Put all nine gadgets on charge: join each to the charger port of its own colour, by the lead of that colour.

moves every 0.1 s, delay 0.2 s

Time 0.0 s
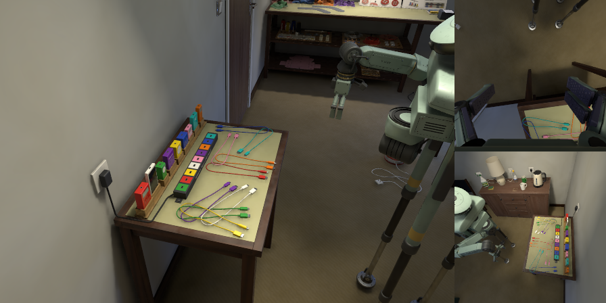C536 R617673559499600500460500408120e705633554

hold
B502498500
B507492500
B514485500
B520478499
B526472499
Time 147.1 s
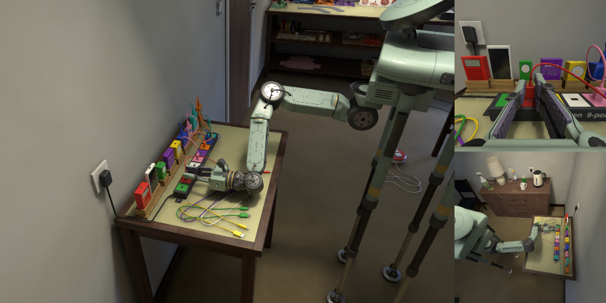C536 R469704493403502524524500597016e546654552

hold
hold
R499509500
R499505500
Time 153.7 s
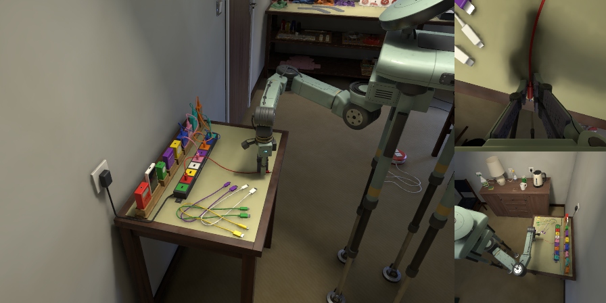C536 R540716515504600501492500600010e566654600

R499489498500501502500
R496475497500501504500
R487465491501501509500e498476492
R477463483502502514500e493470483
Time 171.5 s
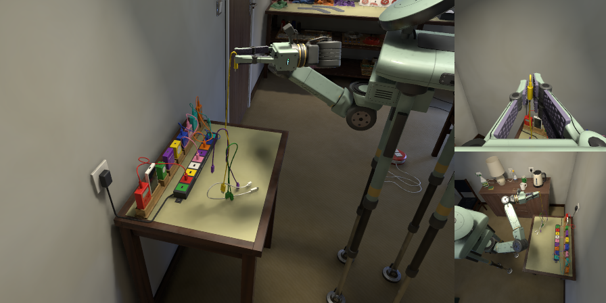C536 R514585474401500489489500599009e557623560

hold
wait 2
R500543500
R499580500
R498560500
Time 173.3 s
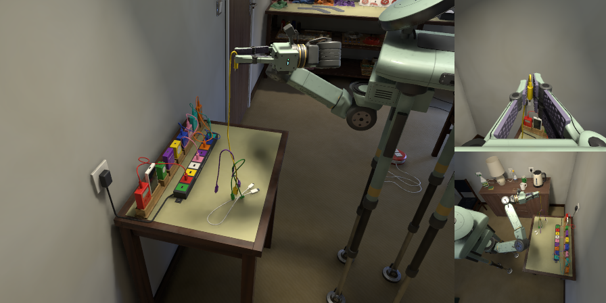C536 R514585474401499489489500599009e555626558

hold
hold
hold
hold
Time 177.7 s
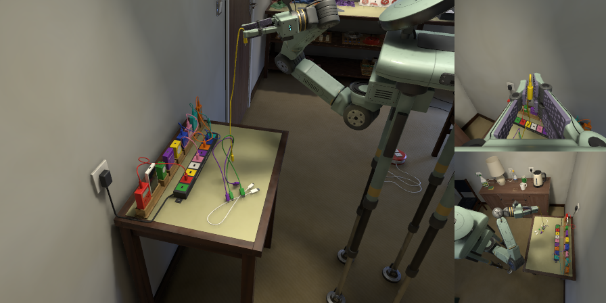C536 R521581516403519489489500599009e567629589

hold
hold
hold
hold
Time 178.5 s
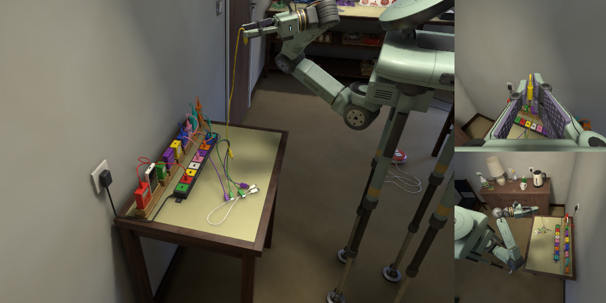C536 R521581516403519489489500599009e567628589

R509492517500504504500
R513489523500505506500
R515488526500506507500
R516487527500507507500e518497518
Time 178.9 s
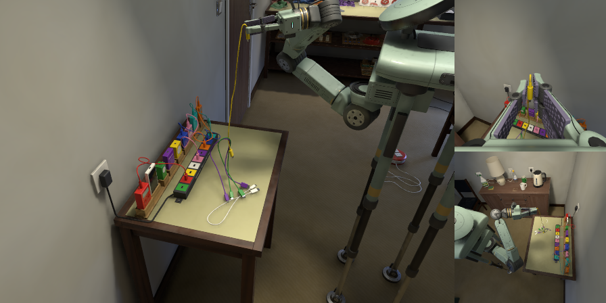C536 R523579521401515492492500600009e569628592

R515487526500507507500e527492522
R514489523500506506500e524494520
R512491520500504505500
R507494514500503504500
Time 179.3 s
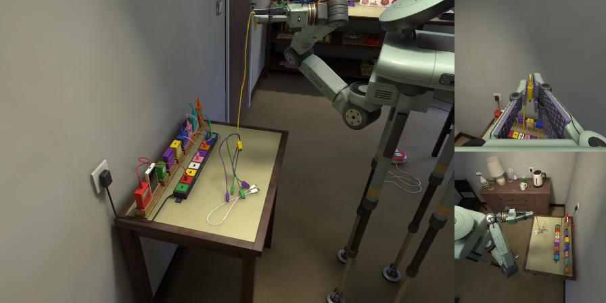C536 R530573533400505502502500600009e577627600

R504496509500502502500
hold
R501499501
R500500500
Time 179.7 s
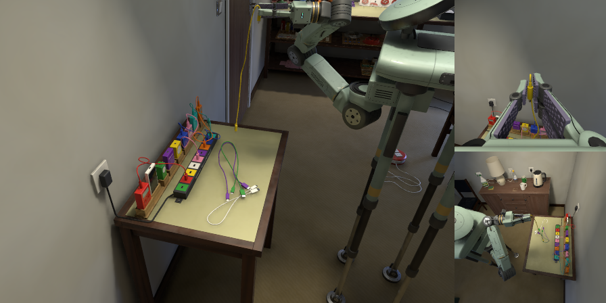C536 R533570539400500506506500600009e582627604

hold
hold
hold
hold
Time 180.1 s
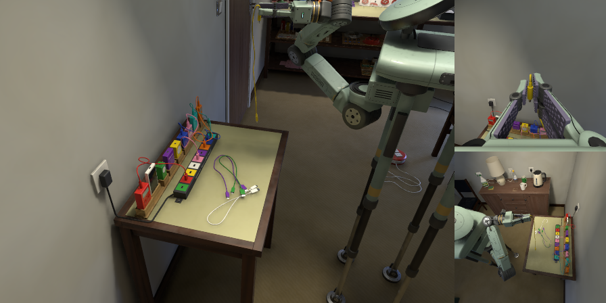C536 R533570539400500506506500600009e582627604

hold
hold
hold
hold
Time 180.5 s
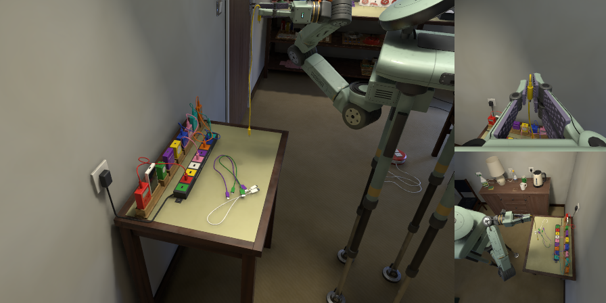C536 R533570539400500506506500600009e582627604

hold
hold
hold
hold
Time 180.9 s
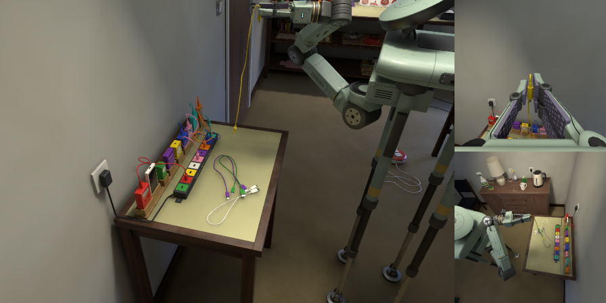C536 R533570539400500506506500600009e582627604

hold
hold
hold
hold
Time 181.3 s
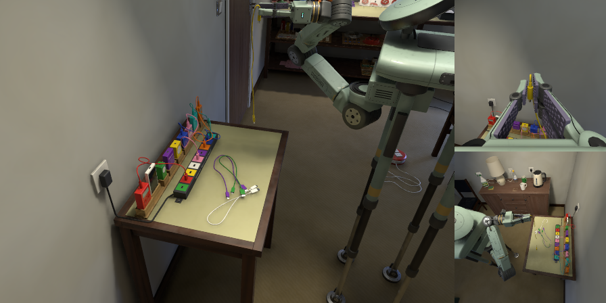C536 R533570539400500506506500600009e582627604

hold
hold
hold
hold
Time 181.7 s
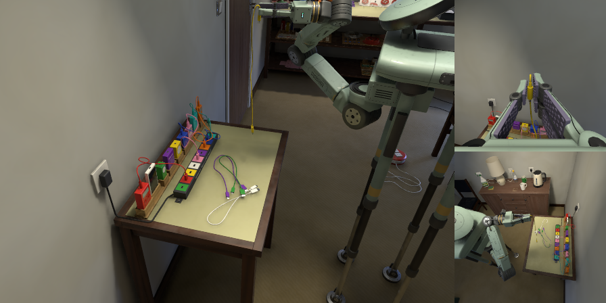C536 R533570539400500506506500600009e582627604

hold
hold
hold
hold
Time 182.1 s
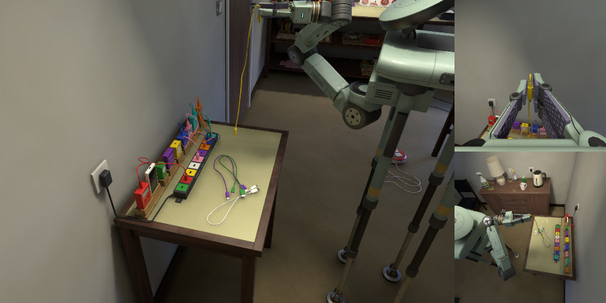C536 R533570539400500506506500600009e582627604

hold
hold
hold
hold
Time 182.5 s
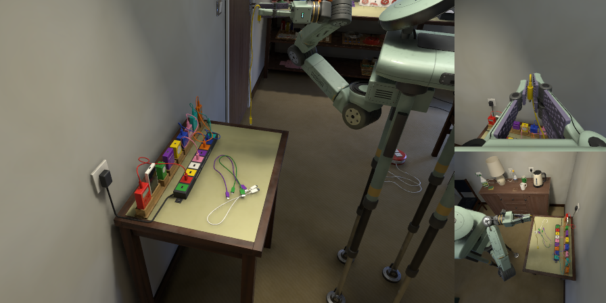C536 R533570539400500506506500600009e582627604

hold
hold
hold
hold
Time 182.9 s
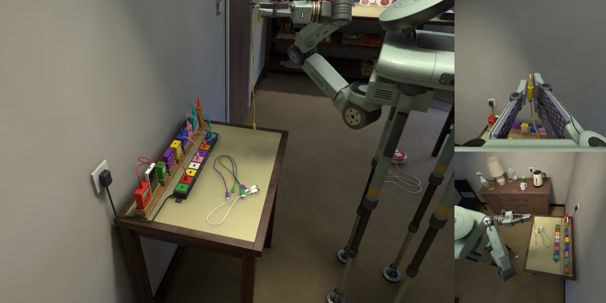C536 R533570539400500506506500600009e582627604

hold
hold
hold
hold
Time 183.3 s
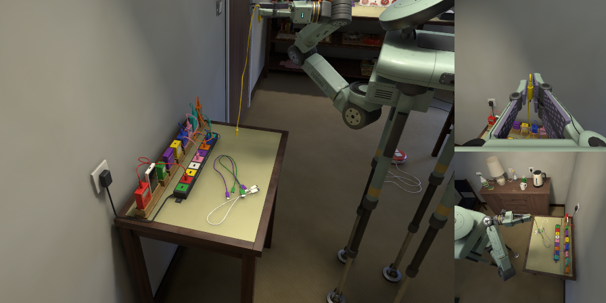C536 R533570539400500506506500600009e582627604

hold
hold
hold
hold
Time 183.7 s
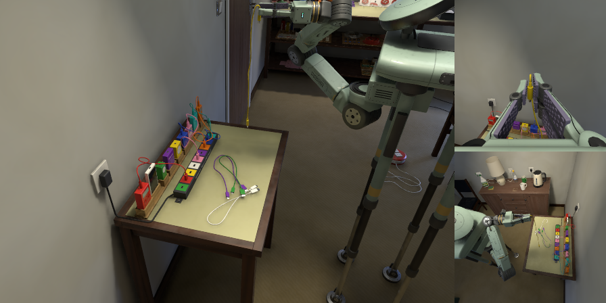C536 R533570539400500506506500600009e582627604

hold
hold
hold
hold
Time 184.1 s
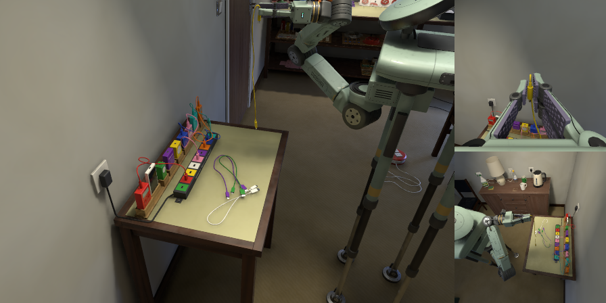C536 R533570539400500506506500600009e582627604

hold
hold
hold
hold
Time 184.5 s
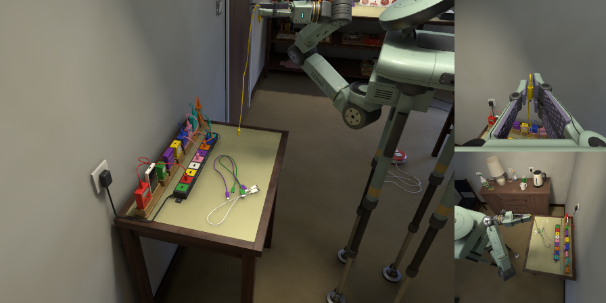C536 R533570539400500506506500600009e582627604

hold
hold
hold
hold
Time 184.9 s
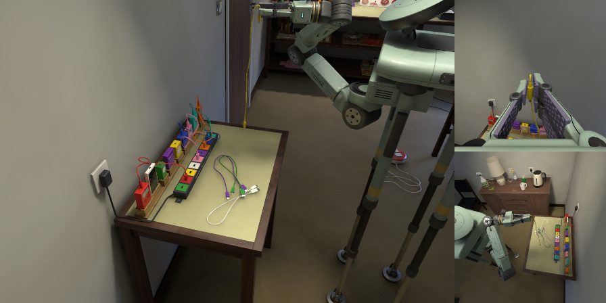C536 R533570539400500506506500600009e582627604

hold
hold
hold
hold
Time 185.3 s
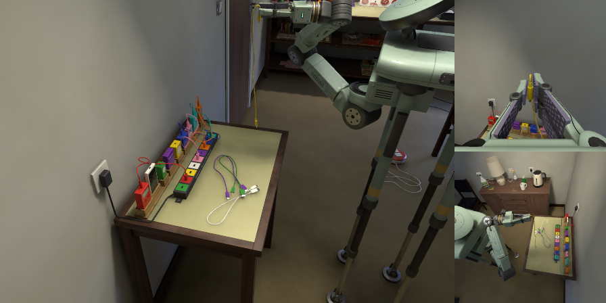C536 R533570539400500506506500600009e582627604

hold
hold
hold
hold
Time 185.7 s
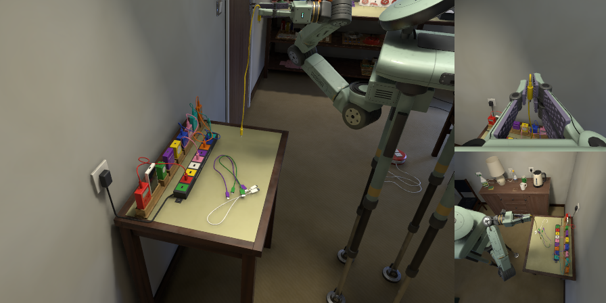C536 R533570539400500506506500600009e582627604

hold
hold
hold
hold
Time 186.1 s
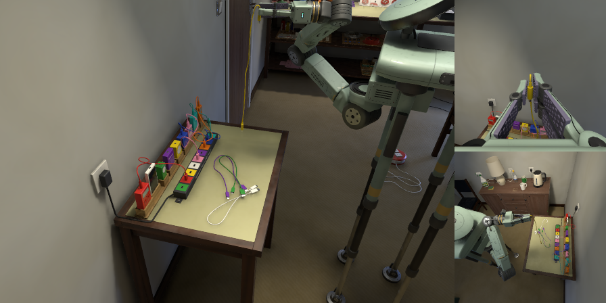C536 R533570539400500506506500600009e582627604

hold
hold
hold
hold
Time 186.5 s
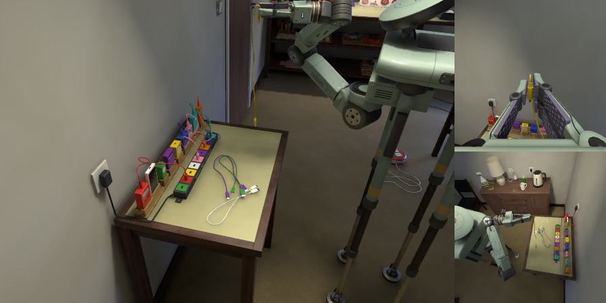C536 R533570539400500506506500600009e582627604

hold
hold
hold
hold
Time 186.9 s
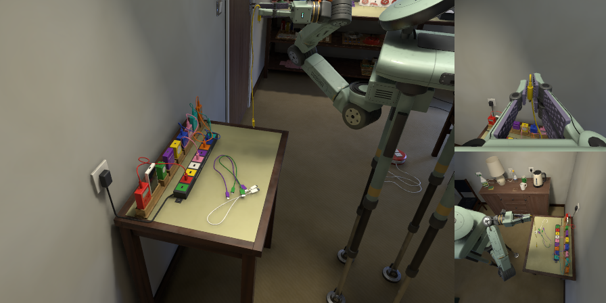C536 R533570539400500506506500600009e582627604

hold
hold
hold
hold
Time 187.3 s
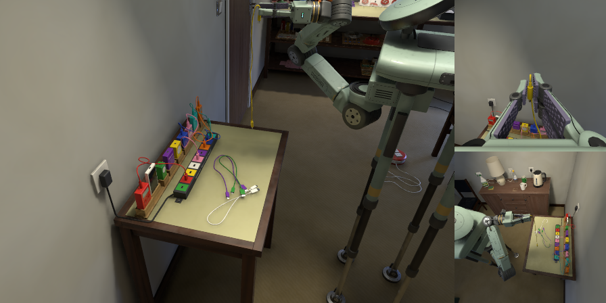C536 R533570539400500506506500600009e582627604

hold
R504500502500500497500e505495501
R508501504499500494500e511490502
R510502504499500493500e513489503
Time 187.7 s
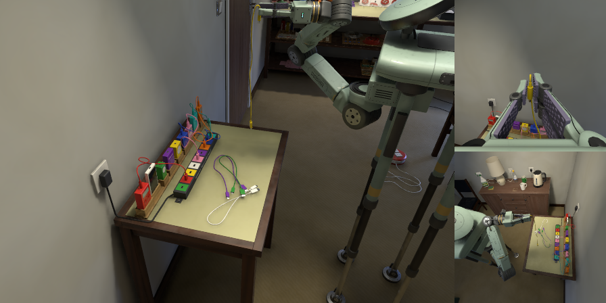C536 R533571539400501506506500600009e582627604

R510504504500500492500e513490503
R509508504500500492500e516491506
R510511504499500493500e520492508
R510515504499500493500e522494510
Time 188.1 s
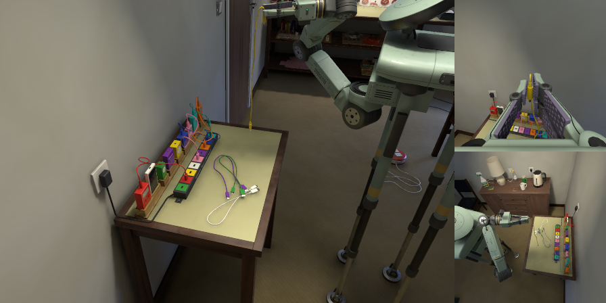C536 R537572541401512506506500600009e587622606

R509520504500500492500e523497511
R509527504500500492500e526500513
R510534504499500492500e522506514
R510542504499500492500e520511516
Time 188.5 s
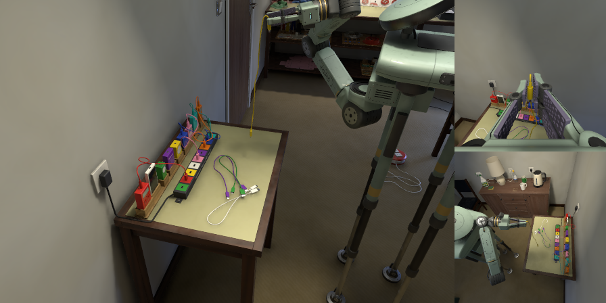C536 R542580543403523506506500600009e596620610

R508546504499500492500e521513516
R507545504499500493500e515516514
R506539503500499495500e515514512
R504536502500499496500e520510510
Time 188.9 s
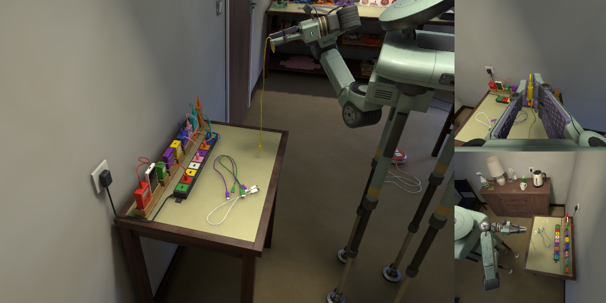C536 R546599545406533506507500600009e606624617

R502534501499500496500e514510508
R489532497500501498500
R474530493501501501500
R466529491501501503500
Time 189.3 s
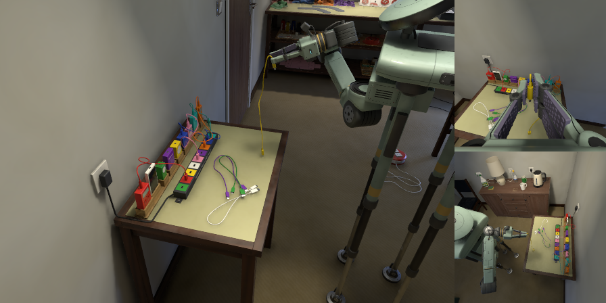C536 R547614545408538506506500600009e613630622

R462531490501502504500e474508495
R460531489501502504500e471508493
R459531489501502505500
R460530489501502506500
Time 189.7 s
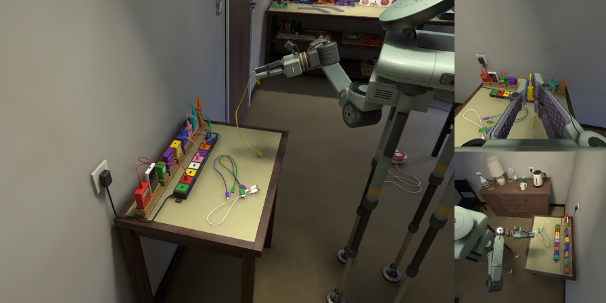C536 R531628541406534509509499600009e605633621

R462529489501502506500
R461528489501502505500
R460527489502502505500
R459526488502503506500
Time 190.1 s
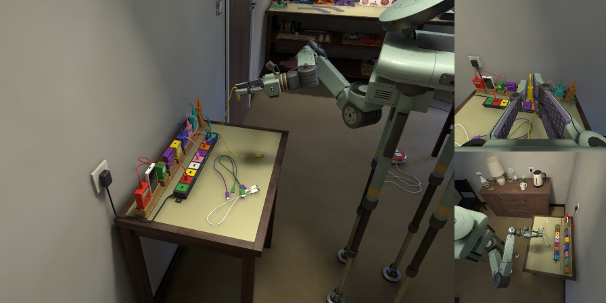C536 R514641536404527512512499599009e594634616

R457526488501503506500
R456526488501502506500
R458525490501502506500
R458526492501502505500
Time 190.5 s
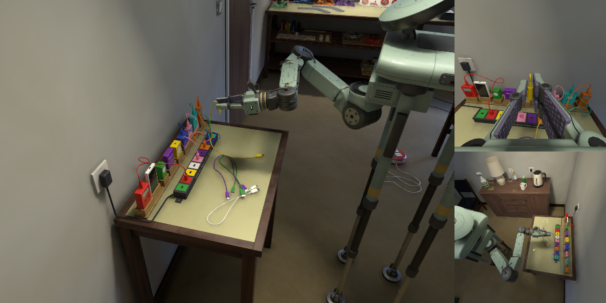C536 R496653530403519517517498599009e580636608

R457527495501502505500
R457528499502502505500
R458530502502502505500
R461530505501502505500
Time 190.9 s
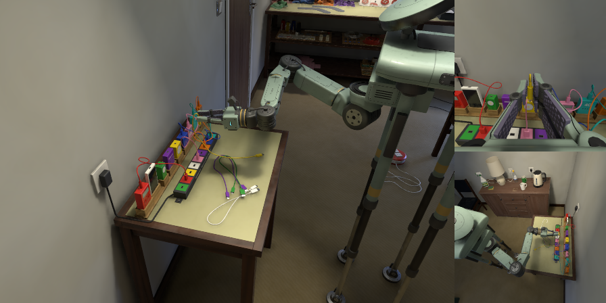C536 R478665527403511520520498598009e569644600

R465528507501502504500
R471524508501501503500
R477519507
R482513505500500501500e495507494
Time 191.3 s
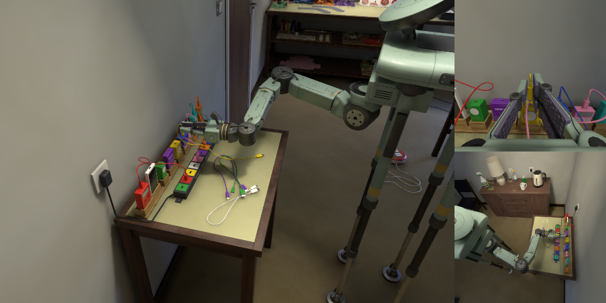C536 R461678529403505524523498597009e561654593

R487509504
R493505503
R496504501
R497502501
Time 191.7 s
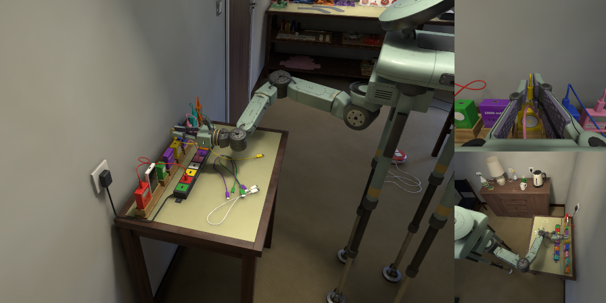C536 R454684531403503524524498597009e559658591

R498501500
hold
hold
hold
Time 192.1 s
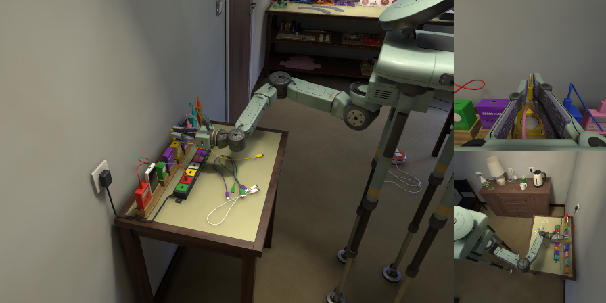C536 R453685531403503523523498597009e559659591

R507502499
R512504498
R508504498
R503504499
R500504500
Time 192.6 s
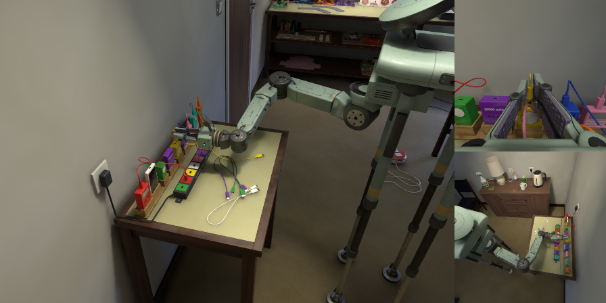C536 R456686531403503523523498597009e559660591

R499503500
R495501501
R492500502
R490500503
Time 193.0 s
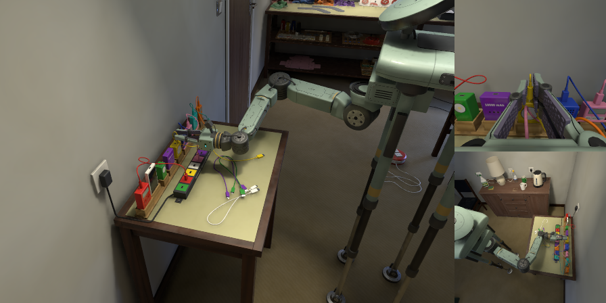C536 R457687531403503524524498597009e559661591

R491500503
R497500501
R503499499
hold
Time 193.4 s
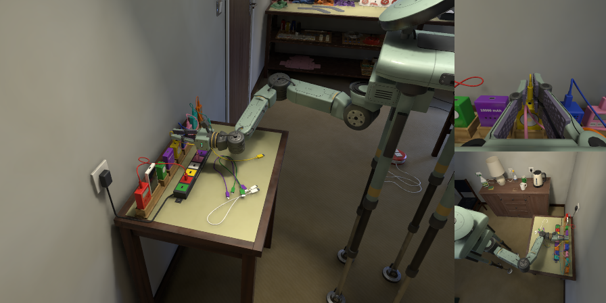C536 R453687532403503524523498597009e559661590

R501500500
hold
hold
R501502499
R501503499
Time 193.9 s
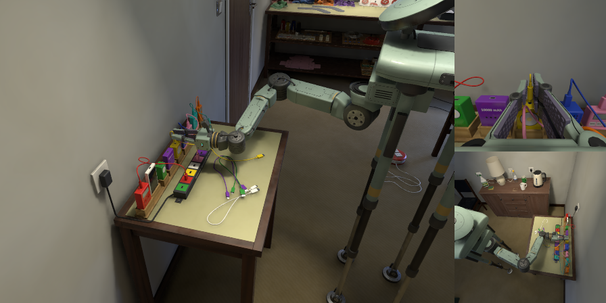C536 R453687531403503524523498597009e559661591

R500505499
R500506500
R500507500
R500509500
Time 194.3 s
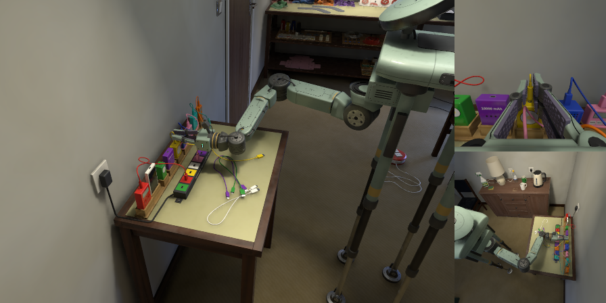C536 R454688531403503524524498597009e559662590

hold
hold
R500511500
R500514500
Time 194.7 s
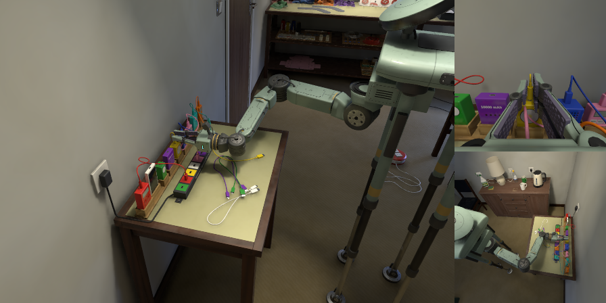C536 R454689531403501524524498597009e559663590

R499516500499500498500
R499515500
R500514500
hold
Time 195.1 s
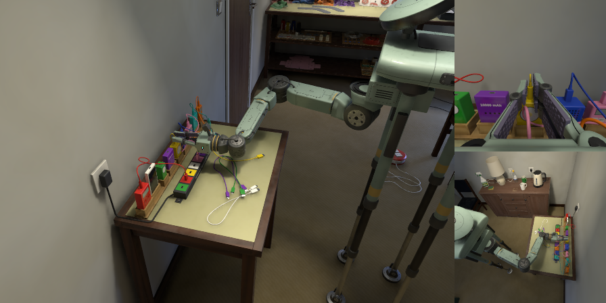C536 R454690531403500524524498597010e558664590

hold
R500510500
R500505500
R500500500
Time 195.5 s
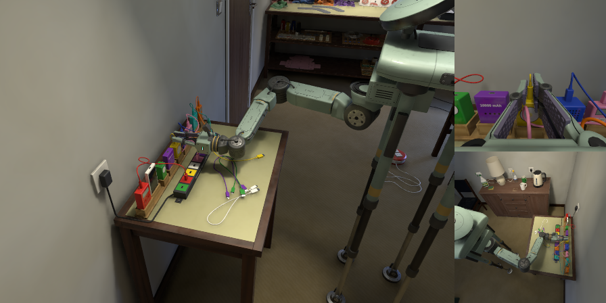C536 R454690531403500524524498597009e558664590

R501496500e501491501
hold
R500496500
hold
